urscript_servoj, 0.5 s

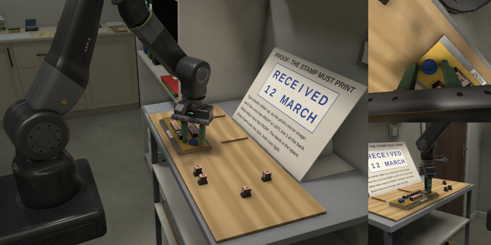R joints -15 38 102 0 40 151, 484 46 44, 0 0 -100, -70 72 0, 43. Torso joints 485. Base. Camera 108 -727 554, 36 81 -46, 91 -41 0
servoj([-0.2607, 0.6625, 1.7732, -0.0012, 0.7053, 2.6316])
rq_move(156)
set_torso([0.485])
set_base([0.000, 0.000, 0.0000])

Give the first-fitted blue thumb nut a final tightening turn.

servoj([-0.2627, 0.6225, 1.7610, 0.0016, 0.7569, 2.6367])
rq_move(154)
